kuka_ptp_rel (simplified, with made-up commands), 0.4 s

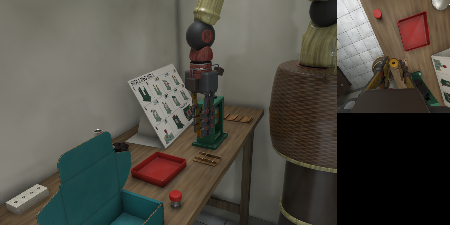R joints -54 44 -9 125 1 20 -21, 327 410 160, -1 0 -100, 96 -28 -1, 26. Torso joints 383. Camera -4 1128 490, 50 -80 -33, -85 -52 -5

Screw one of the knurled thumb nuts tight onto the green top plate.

PTP_REL {A1 2.52, A2 -5.84, A3 0.42, A4 3.55, A5 -0.35, A6 1.89, A7 -30.69}
GRIP(15.5)
